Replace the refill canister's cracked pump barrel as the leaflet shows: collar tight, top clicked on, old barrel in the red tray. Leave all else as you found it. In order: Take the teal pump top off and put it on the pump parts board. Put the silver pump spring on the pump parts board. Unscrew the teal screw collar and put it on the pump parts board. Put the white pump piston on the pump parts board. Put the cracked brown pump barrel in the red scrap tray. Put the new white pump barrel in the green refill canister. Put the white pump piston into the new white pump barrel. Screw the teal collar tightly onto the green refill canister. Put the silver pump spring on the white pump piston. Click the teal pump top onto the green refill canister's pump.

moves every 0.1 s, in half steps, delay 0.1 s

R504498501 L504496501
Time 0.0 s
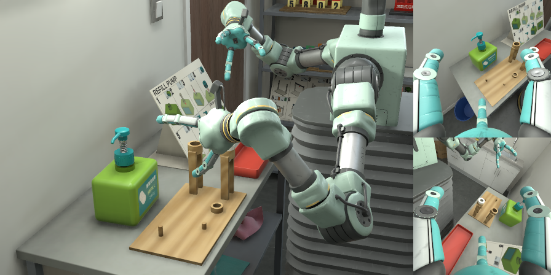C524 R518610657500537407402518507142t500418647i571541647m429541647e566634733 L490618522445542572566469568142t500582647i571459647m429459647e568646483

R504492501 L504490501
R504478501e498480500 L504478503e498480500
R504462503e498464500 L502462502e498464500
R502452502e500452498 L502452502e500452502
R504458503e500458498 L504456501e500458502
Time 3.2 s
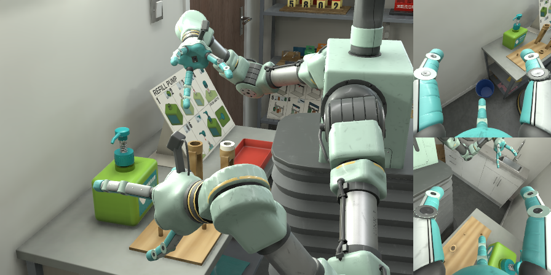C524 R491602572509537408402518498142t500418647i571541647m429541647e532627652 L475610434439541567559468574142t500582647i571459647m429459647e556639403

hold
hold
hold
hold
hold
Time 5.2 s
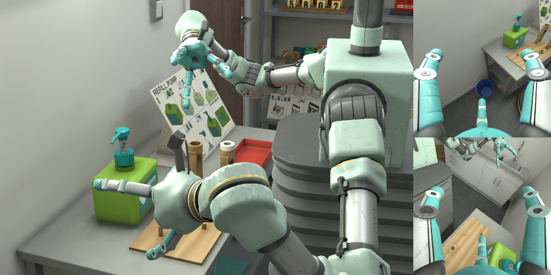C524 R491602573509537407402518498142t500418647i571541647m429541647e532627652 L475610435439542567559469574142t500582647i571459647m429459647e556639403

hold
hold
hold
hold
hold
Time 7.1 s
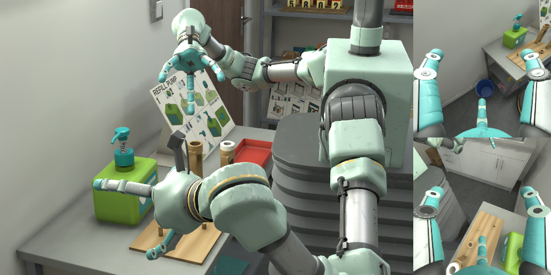C524 R488606568506551414413544520142t500418647i571541647m429541647e528620651 L475610435438542567559469574142t500582647i571459647m429459647e556639403

R484524485529540458500e480458493
R480526487530546457500e480454493
R478526491530552457500e484456495
R478526494530556460500e482450493
R476524498528560461500e484452492
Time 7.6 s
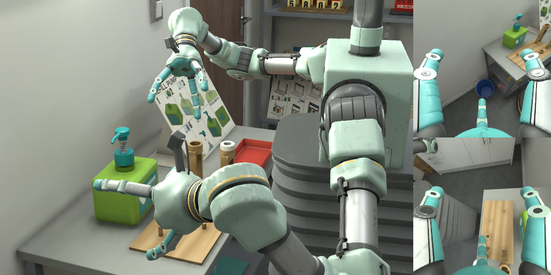C524 R483613565500567426442560554142t500418647i571541647m429541647e524612650 L475610435439542567559469574142t500582647i571459647m429459647e556639403

R476526501528564464500e484448492
R475524507526568465500e486450491
R473524511527570469500e487446492
R474520515525572473500e488446491 Le498498501
R472520519523574477500e491446492 Le498498501
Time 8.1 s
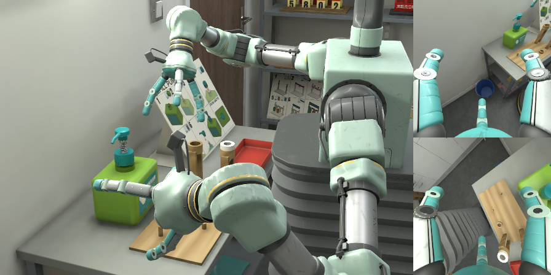C524 R477619566490582444492556583142t500418647i571541647m429541647e521601649 L475610435438542567559469574142t500582647i571459647m429459647e556639403

R471512522518574481500e493442490
R471514527516574485500e494450492
R473512531514574489500e497452492
R474506532512572493500e497450490
R475506534510568497500e500456493
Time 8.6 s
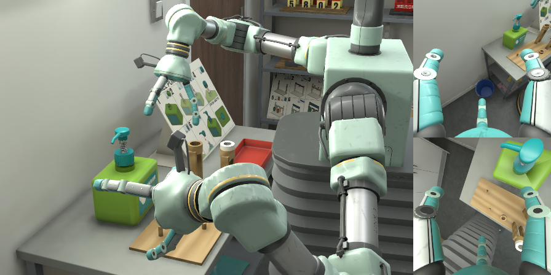C524 R470623571478591465545541579142t500418647i571541647m429541647e520589648 L475610435438542567559469574142t500582647i571459647m429459647e556638403

R475502534508564501500e501460494
R475498534505560504500e500456490
R480496533504556505500e502462493
R481496532504552505500e502466493
R485494529502546506500e500470490
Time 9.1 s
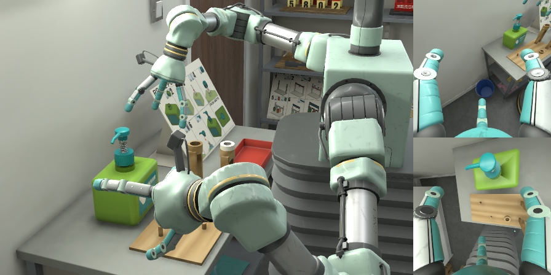C524 R463624578466593484577537552142t500418647i571541647m429541647e521580647 L475610435438542567559469574142t500582647i571459647m429459647e556639403

R485494526502540506500e501476494
R490494523500532507500e502478496
R493494520500526507500e502482496
R495494516499520506500
R497496512500514503500
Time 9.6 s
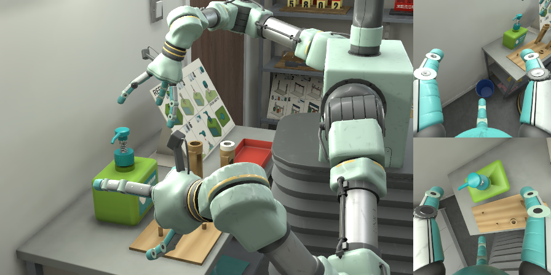C524 R460623584459591496587540529142t500418647i571541647m429541647e522574646 L475610435438542567559469574142t500582647i571459647m429459647e556639403

hold
hold
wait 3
R504496502
R505494504
hold
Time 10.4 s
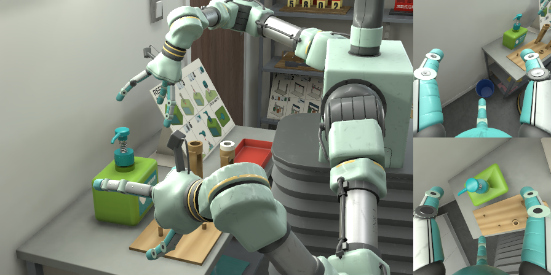C524 R459623585458591499588541523142t500418647i571541647m429541647e522574646 L475610435438542567559469574142t500582647i571459647m429459647e556639403

hold
hold
R491500502500502493500t500502500i498499500m502499500
R476502501501502484500t500511500i491495500m509495500
R457506500501502474500t500512500i490494500m510494500
R447508500501500469500t500510500i491495500m509495500
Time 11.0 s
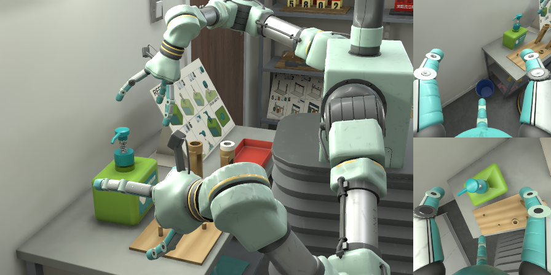C524 R458623586461592499590538523140t500422647i568539647m432539647e521573644 L475610435438542567559469574142t500582647i571459647m429459647e556639403

R440510500501500464500t500507499i491495499m509495499
R440510500502500463500t500506500i491495500m509495500
R440510500502500463500t500505500i491495500m509495500
R444510500502500466500t500506500i490494500m510494500
R457520500501500474500t500507500i490494500m510494500
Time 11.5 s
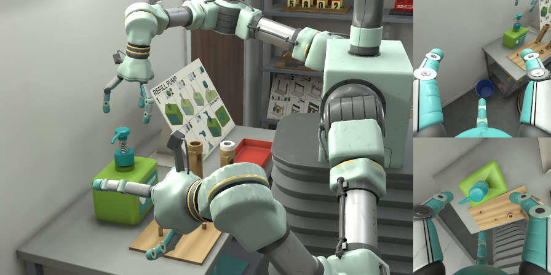C524 R446626585486599500596513523108t500436647i553531647m447531647e511572628 L475610435438542567559469574142t500582647i571459647m429459647e556639403

R471532502499500483500t500508500i490494500m510494500
R487532502t500508500i490494500m510494500
R496524505t500508500i490494500m510494500
Rt500508500i491495500m509495500
R502502503t500508500i495497500m505497500
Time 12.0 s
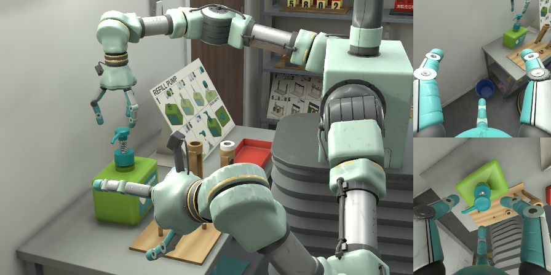C524 R439632585500600500597500523078t500447647i538522647m462522647e505575614 L475610435439542567559469574142t500582647i571459647m429459647e556639403

Rt500511500i496498500m504498500
Rt500508500i499500500m501500500
Rt500508499i488493497m512493497
Rt500503500i499500500m501500500
Rt500507499i492495498m508495498
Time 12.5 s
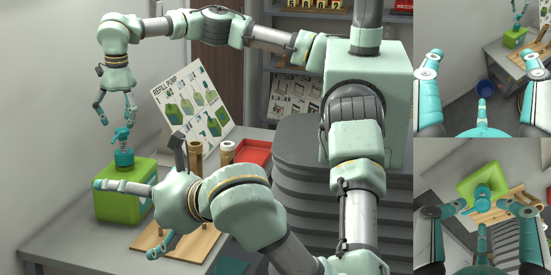C524 R439632585499600500597500523059t500460647i531518647m469518647e504575614 L475610435438542567559469574142t500582647i571459647m429459647e556639403

Rt500502500i505503501m495503501
R506498501
hold
hold
R504516502500502500500
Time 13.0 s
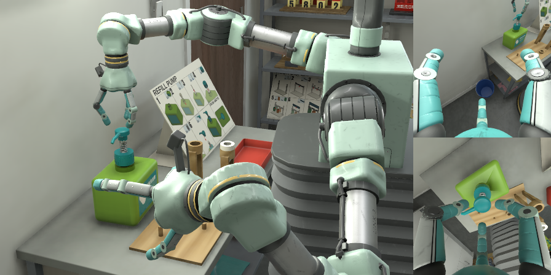C524 R439632585499600500597501523056t500464646i531518646m469518646e505575614 L475610435438542567559469574142t500582647i571459647m429459647e556639403

R504534502
R505544504
R502538503499500498500
R502522503
hold
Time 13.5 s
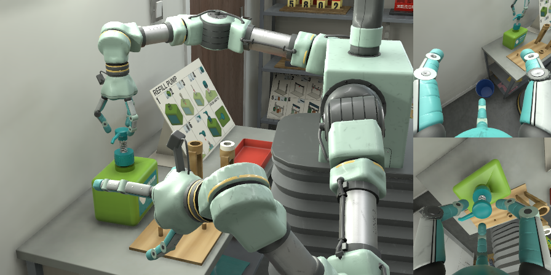C524 R439639585500600500598500522057t500464646i532519647m468519647e504579615 L475610435439542567559469574142t500582647i571459647m429459647e556639403

hold
R506498501
hold
R504498502
Rt500503500i497498500m503498500
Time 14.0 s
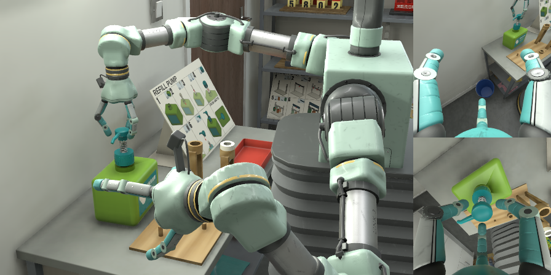C524 R440640585500600500597500522057t500464646i532519647m468519647e504580615 L475610435438542567559469574142t500582647i571459647m429459647e556639403

Rt500504500i496497500m504497500
hold
Rt500504500i496498500m504498500
Rt500504500i496498500m504498500
Rt500504500i496498500m504498500
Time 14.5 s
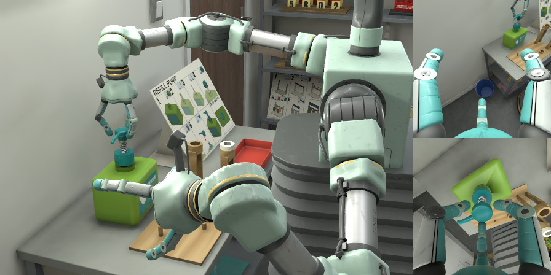C524 R439640585500600500597500522048t500468646i528516647m472516647e504580615 L475610435439542567559469574142t500582647i571459647m429459647e556639403

Rt500504500i496498500m504498500
Rt500504500i496498500m504498500
Rt500504500i496498500m504498500
Rt500504500i496497500m504498500
R504494502t500499500i499499500m501500500
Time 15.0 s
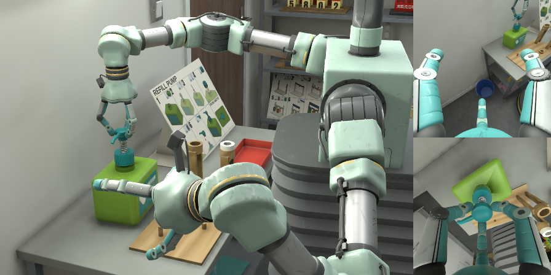C524 R439640585500600500597500522036t500474646i523513647m478513647e504580615 L475610435439542567559469574142t500582647i571459647m429459647e556639403

R504480502t500505498i492495497m508495497
R504464502t500512495i484491492m515491492
R504448502t500517493i479488489m520488489
R504442502
R504444502t500513495i484491492m516491493
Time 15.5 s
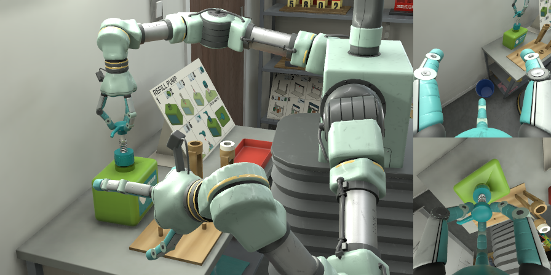C524 R439635585500600500598500522033t500475646i521512646m479512646e504577615 L475610435439542567559469574142t500582647i571459647m429459647e556639403

R503446500t500511495i486492493m514492493
R506464501t500510496i487492494m513493494
hold
R504496502
hold
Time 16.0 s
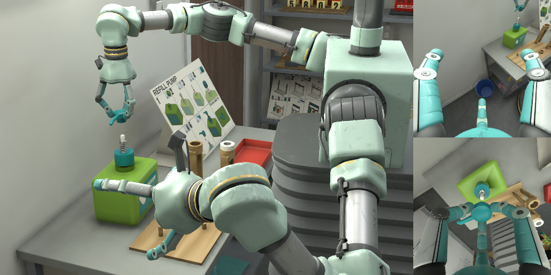C524 R440627585500600500597500522033t500475646i521512646m479512646e505572613 L475610435438542567559469574142t500582647i571459647m429459647e556639403

hold
R512496493501500502500i488493494m512493494
R524496485501500504500t500509497i489493495m510493495
R538514471500500513500t500508497i490494495m509494496
R551536461497500520500i491494496m508494496
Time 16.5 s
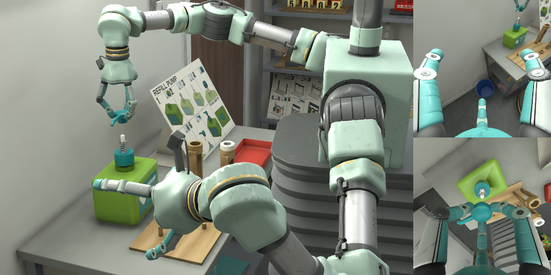C524 R441627584499600500597501522033t500475646i521512646m479512646e505572614 L475610435439542567559469574142t500582647i571459647m429459647e556639403

R561556454496500528500t500507497
R566564448495500536500i492495497m508495497
R571572441492500539500i491494496
R576578435491500537500t500507498i492495497m507496497
R581582431489500526500
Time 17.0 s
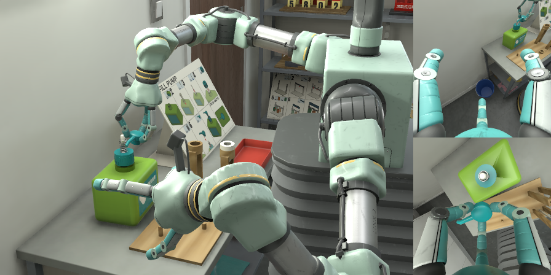C524 R453640573476597498595524522034t500474646i521512646m479512646e510579629 L475610435439542567559469574142t500582647i571459647m429459647e556639403

R582584430491500512500
R581586428492498499500
R578586428494498492500
R575586430497498482500
R574582432503500470500
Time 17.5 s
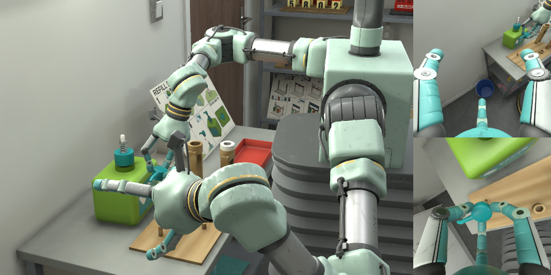C524 R469659557470595492593531521034t500474646i521512646m479512646e508592629 L475610435439542567559469574142t500582647i571459647m429459647e556639403

R573580434507500462500
R570578434511500459500
R564578439511500464500
R554576449511500474500
R539570468506500485500
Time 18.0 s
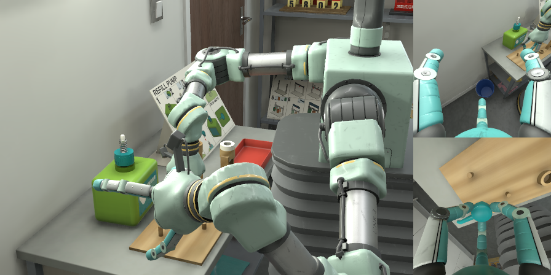C524 R484677543496600498597504522034t500474646i521512646m479512646e502603613 L475610435439542567559469574142t500582647i571459647m429459647e556639403

R522560483i493494497m506495498
R509542496
R503522500
hold
hold
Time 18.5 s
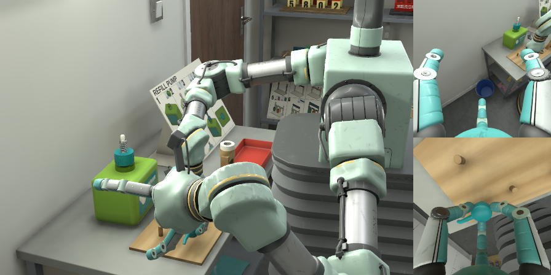C524 R488687539501600500598499522034t500474646i521512646m479512646e502612606 L475610435439542567559469574142t500582647i571459647m429459647e556639403

hold
hold
R504500502
R504512502498500501500
R505528504498500504500e508532504
R505534504e508536501
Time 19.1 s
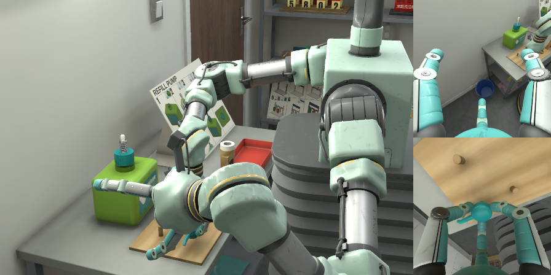C524 R488689539500600500598500522034t500474646i521512646m479512646e502612606 L475610435438542567559469574142t500582647i571459647m429459647e556639403

R504532502e507530500
R501518502498500501500
hold
hold
hold
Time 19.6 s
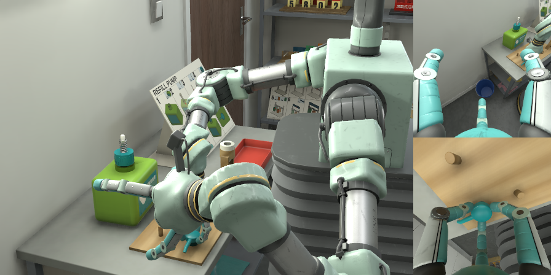C524 R488694540499600499598501522034t500474646i521512646m479512646e503618607 L475610435439542567559469574142t500582647i571459647m429459647e556639403

Rt500505498i495496498m505497498
Rt500502499i498499499m502499499
R504494502t500499500i501500500m499500500
R504488502t500498500i502501500m498501500
R504470502t500497500i503502500m497502500
R500450503t500496500i504502500m496502500
R491428512498500504500t500491500i508505500m491505500
R478416524496500508500t500493500m492505500
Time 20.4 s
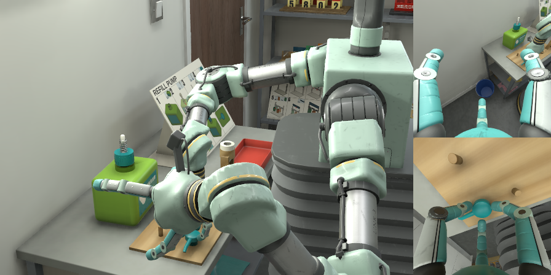C524 R488690540499600499598501522041t500470646i525514646m476513646e503615608 L475610435439542567559469574142t500582647i571459647m429459647e556639403

R461414542492500519500
R450418556489500528500i503502500
R441422565491500537500
R436424568492500539500
R434422568495500534500
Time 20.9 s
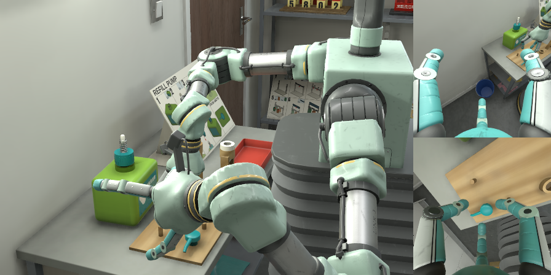C524 R479673548484599494596517521057t500463646i532518647m468518647e505604620 L475610435439542567559469574142t500582647i571459647m429459647e556639403

R429420569498500524500
R428418570502502516500
R426418571505502506500
R424418572508502497500
R424418572509500486500
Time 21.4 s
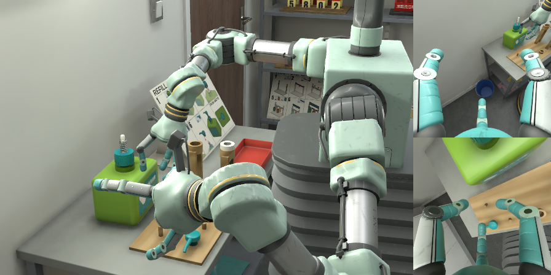C524 R463657563467594493592534521058t500463646i532519647m468518647e509593632 L475610435438542567559469574142t500582647i571459647m429459647e556639403

R428422570509500473500
R433426564508500464500
R438430557507500462500
R440434553503500465500
R449448549502500473500
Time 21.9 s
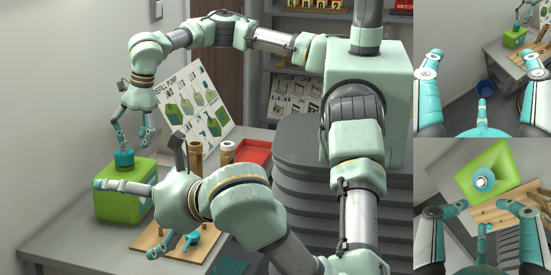C524 R448641577486599499597514522058t500463646i532519647m468518647e508580627 L475610435438542567559469574142t500582647i571459647m429459647e556639403

R457466543501500482500
R473494531
R486520518
R497528510
hold
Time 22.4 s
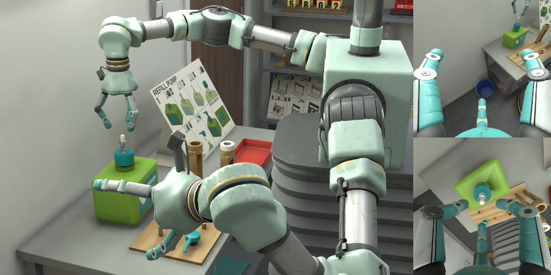C524 R440635585500600499597500522058t500463646i532519647m468518647e505576615 L475610435438542567559469574142t500582647i571459647m429459647e556639403

hold
hold
R503514500t500501500i499499500m501499500
R501530502t500505500i496498500m504498500
R500546503
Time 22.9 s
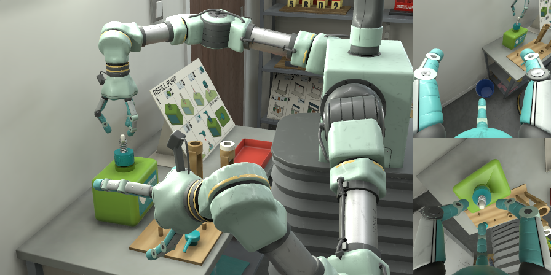C524 R439638586499600500597501522058t500464646i532519647m468518647e504578616 L475610435438542567559469574142t500582647i571459647m429459647e556639403

R500548503t500505500i496498500m504498500
R501542502t500504500i496498500m504498500
R504534502500500500500t500502499i497498499m503498499
R506520501t500505499i493496498m507496498
Rt500501500i499499500m501499500
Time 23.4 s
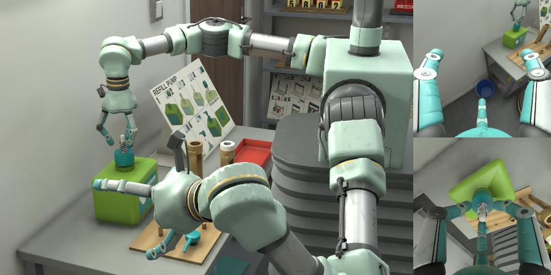C524 R439648586500600500597500522045t500470646i527515646m473515646e503584616 L475610435439542567559469574142t500582647i571459647m429459647e556639403

Rt500504499i495497499m505497499
Rt500498501i502501501m498501501
hold
Rt500502501i499499501m501499501
Ri497498501m503498501
Rt500505500
Rt500505500i496498500m504498500
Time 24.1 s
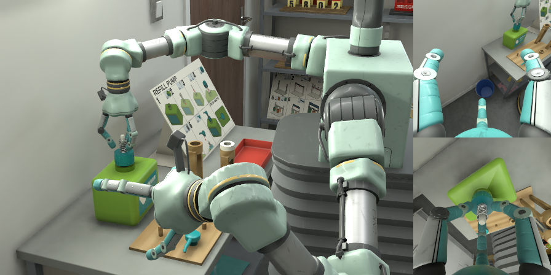C524 R439650586500600500598500522037t500474647i523513647m477513647e503585616 L475610435439542567559469574142t500582647i571459647m429459647e556639403

Rt500505500i495497500m505498500
Rt500505500i495497500m505498500
Rt500505500i495497500m505497500
Rt500505500i495497500m505497500
Rt500505500i495497500m505497500
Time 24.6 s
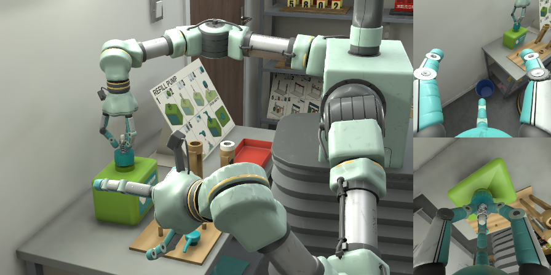C524 R439650586500600500598500522022t500481647i517510647m483510647e503585616 L475610435439542567559469574142t500582647i571459647m429459647e556639403

Rt500505500i495497500m505497500
Rt500502499i496498498m504498498
Rt500505497i492496495m508495495
Rt500508495i488493492m512493492
hold
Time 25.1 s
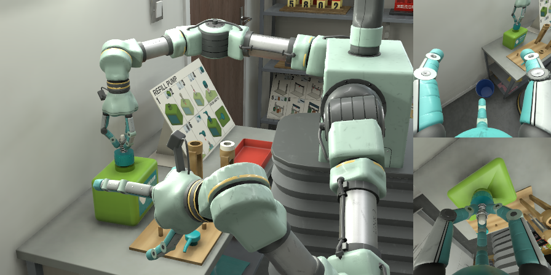C524 R439650586500600500598500522016t500484647i514508647m486508647e503585616 L475610435439542567559469574142t500582647i571459647m429459647e556639403

R504492502i489494494m511494494
R504472502
R502446503i490495495
R502422503
R504412499
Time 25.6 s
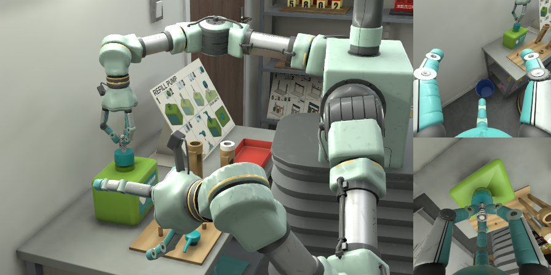C524 R439645586500600500598500522015t500484646i513507646m486508646e504583616 L475610435439542567559469574142t500582647i571459647m429459647e556639403

R518418491
R531436481501500504500
R549486473500500510500
R562536463499500518500
R575578456497500520500e516554571
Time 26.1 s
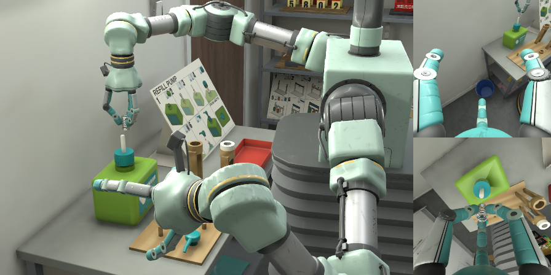C524 R444633582496600501597504522015t500484646i513507646m486508646e506573618 L475610435439542567559469574142t500582647i571459647m429459647e556639403

R580594450496500521500
R580600447496500515500
R582602446496500508500
R580602444496500498500
R580602444498500491500
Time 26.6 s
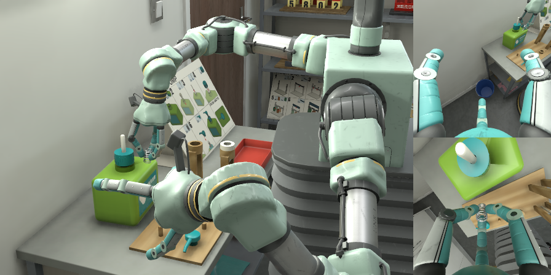C524 R460653571484599499596515522015t500484646i513508646m486508646e509586629 L475610435439542567559469574142t500582647i571459647m429459647e556639403

R579602445499500483500
R577602449503500478500
R563602460503500478500
R545600471502500483500
R526588485
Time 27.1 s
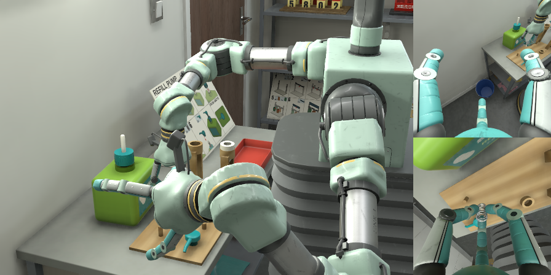C524 R475676560497600500597503522015t500484646i513508646m486508646e506600624 L475610435439542567559469574142t500582647i571459647m429459647e556639403

R514570495
R506540501
R503518500500500500500
hold
Ri491494495
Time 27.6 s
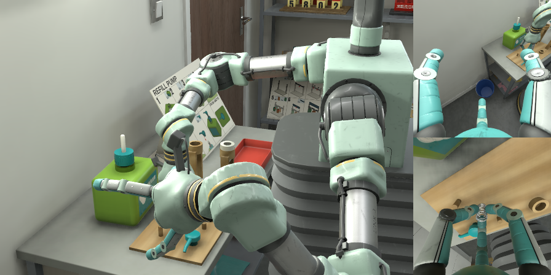C524 R477688558500600500598500522015t500484646i513508646m486508646e506610620 L475610435439542567559469574142t500582647i571459647m429459647e556639403

hold
hold
hold
hold
R502512506501500502500
R500526507502500503500
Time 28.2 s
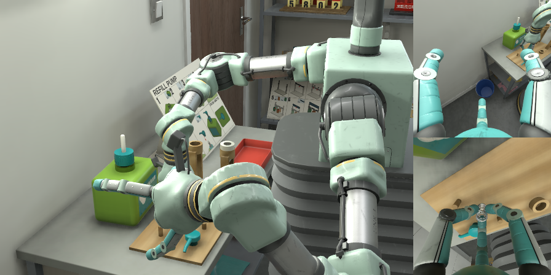C524 R477688558500600500598500522015t500484646i514507646m487508646e505610620 L475610435439542567559469574142t500582647i571459647m429459647e556639403

R500534507
R501528504
R501516502
hold
R503500500
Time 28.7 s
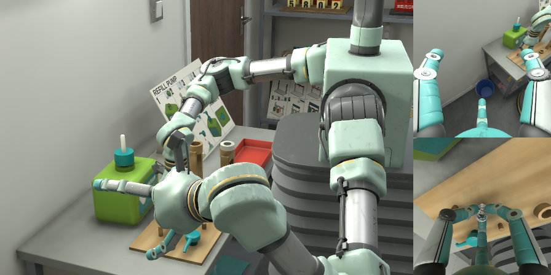C524 R477694559499600501598501522015t500484646i514507646m487508646e506613620 L475610435439542567559469574142t500582647i571459647m429459647e556639403

Rt500509496m510493495
hold
Rt500507497i493495496m507495496
Rt500502499i498498499m503498499
Rt500499500i501500500m500501500
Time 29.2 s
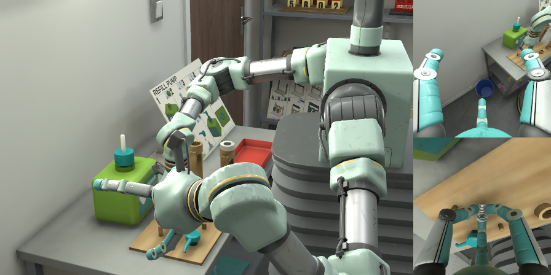C524 R477694559499600501598501522015t500484646i514507646m486508647e506613619 L475610435439542567559469574142t500582647i571459647m429459647e556639403

R503494500t500498500i502501500m498501500
R503488500t500497500i503502500m497502500
R503470500t500496500i503502500m496502500
R502450503498504501500t500488500i510506500m490506500
R496426505498524501500t500481500i516510500m484510500
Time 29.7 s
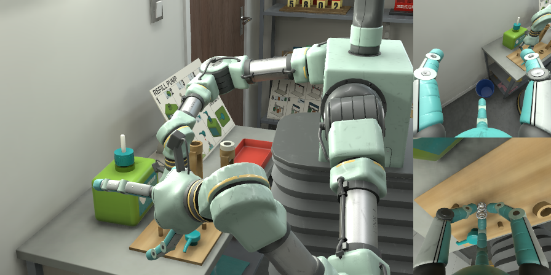C524 R477691559499600501598501522024t500480646i518509647m483510647e506612620 L475610435439542567559469574142t500582647i571459647m429459647e556639403

R488412511497550502500t500481500i517510500m483510500
R476406521496584505500
R463410531493610508500i506504500
R453412538492626509500
R449414542490630510500
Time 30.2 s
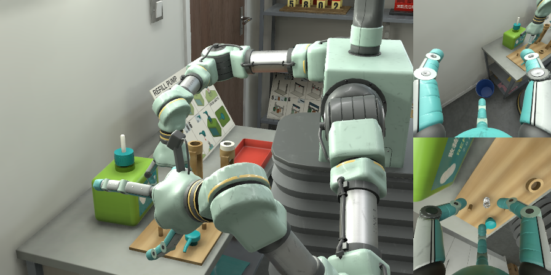C524 R472673562495600500596504471065t500459647i535520647m465521647e506604624 L475610435439542567559469574142t500582647i571459647m429459647e556639403

R446414541490632507500
R446414541489632506500
R446414541488632501500
R446416541487632500500
R444416542489632496500
